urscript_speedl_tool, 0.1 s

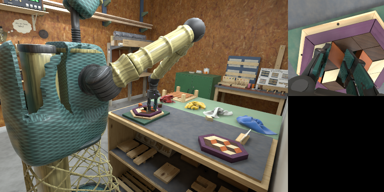R 83 431 1197, 1 100 -1, -95 0 -30, 34. Base. Camera 508, 1 27 96, 100 -4 0

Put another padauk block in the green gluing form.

speedl(in_tool([0.000, 0.000, 0.000, 0.00, 0.00, 0.00]), a=5)
rq_move(143)
set_base([0.000, 0.000, 0.00])
